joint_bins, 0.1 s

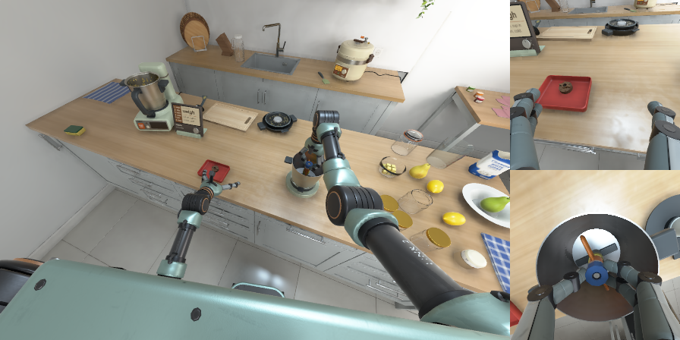R joints 52 -8 46 -5 -98 130, 659 -162 167, 0 0 -100, -57 -82 0, 20, tips 0 -18 145, 12 19 146, -12 18 146. L joints -10 2 104 8 -36 76, 563 233 106, 85 -7 -53, -14 -99 -10, 126, tips 0 84 140, 12 -83 141, -12 -83 141. Torso joints 929. Base. Head 8 52. Camera 130 12 763, 61 9 -79, 14 -99 0

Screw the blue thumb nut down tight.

129 128 127 128 128 169 11 128 128 128 128 128 128 128 128 128 128 128 128 128 128 128 255 128 128 128 128 128 128 128 128 128 128 128 128 128 128 128
